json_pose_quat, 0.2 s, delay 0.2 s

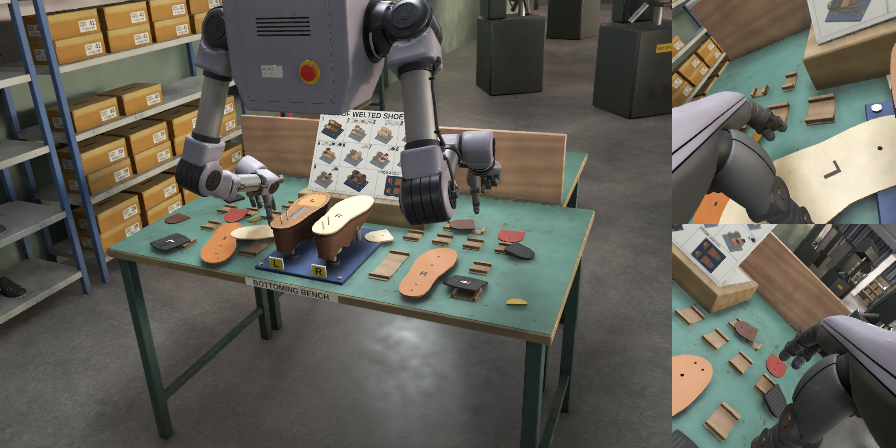R 306 -290 220, 16 0 -99, 97 18 16, 83, tips 15 -2 125, 25 96 126, 5 96 125, -11 40 66, -27 38 59. L 364 396 64, 9 -8 -99, -85 -52 -3, 96, tips 15 11 123, 26 -104 125, 5 -104 126, -11 -40 66, -27 -37 60. Base. Camera -1195 -690 837, 80 44 -40, 45 -89 -7
{"right": {"position": [0.306, -0.290, 0.220], "rotation": [0.062, 0.637, 0.767, 0.050], "gripper": 0.083, "thumb": [0.015, -0.002, 0.125], "index": [0.025, 0.096, 0.126], "middle": [0.005, 0.096, 0.125], "ring": [-0.011, 0.040, 0.066], "little": [-0.027, 0.038, 0.059]}, "left": {"position": [0.364, 0.396, 0.064], "rotation": [0.014, 0.871, -0.488, 0.057], "gripper": 0.096, "thumb": [0.015, 0.011, 0.123], "index": [0.026, -0.104, 0.125], "middle": [0.005, -0.104, 0.126], "ring": [-0.011, -0.040, 0.066], "little": [-0.027, -0.037, 0.060]}, "base": [0.000, 0.000, 0.000]}

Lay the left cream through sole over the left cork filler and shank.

{"right": {"position": [0.306, -0.289, 0.220], "ring": [-0.012, 0.040, 0.065]}, "left": {"position": [0.366, 0.394, 0.056], "rotation": [0.018, 0.870, -0.489, 0.054], "thumb": [0.015, 0.010, 0.124], "ring": [-0.012, -0.040, 0.066]}}
